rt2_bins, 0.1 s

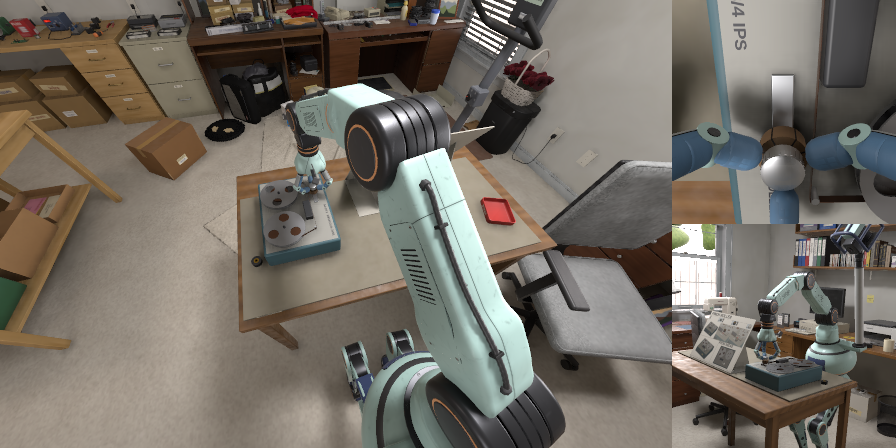R 582 139 107, 0 0 -100, 49 87 0, 30, tips 0 -23 133, 20 11 133, -20 12 133. Base. Camera 45 193 665, 55 -14 -82, -24 -97 0

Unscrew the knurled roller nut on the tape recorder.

0 128 128 128 128 128 83 202 128 128 128 128 128 128 128 128 128 128 128 128
